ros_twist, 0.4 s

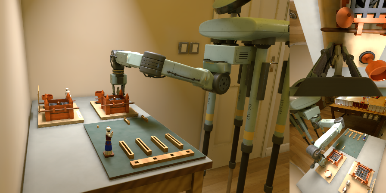R 601 -356 38, 0 0 -100, 100 -3 0, 24. Base. Camera 1008 834 383, -42 -87 -25, -90 43 3

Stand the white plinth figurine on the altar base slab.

twist: {linear: {x: 0.000, y: 0.001, z: -0.008}, angular: {x: 0.00, y: 0.00, z: 0.00}}
gripper: {position: 0.023}
cmd_vel: {linear: {x: 0.000, y: 0.000}, angular: {z: 0.000}}
